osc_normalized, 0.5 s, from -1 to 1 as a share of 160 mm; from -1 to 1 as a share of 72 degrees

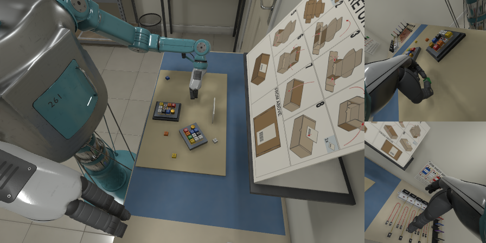R 472 -287 529, 0 0 -100, 100 0 0, 96, tips 15 -12 123, 21 106 124, 4 106 125. L 442 348 33, 0 0 -100, -13 99 0, 4, tips 18 -33 107, 18 -59 108, 6 -44 68. Base. Camera 628 -307 818, -20 52 -83, 95 32 -3

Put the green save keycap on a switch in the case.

[0.000, 0.000, 0.000, 0.000, 0.000, 0.000, -1.00, 0.000, 0.000, 0.000, 0.000, 0.000, 0.000, 0.000, 0.000, 0.000, -0.124, -0.106, 0.063, 0.003, 0.001, 0.249, 0.96, 0.000, 0.000, 0.000, 0.000, 0.000, 0.000, 0.000, 0.000, 0.000, 0.000, 0.000, 0.000]
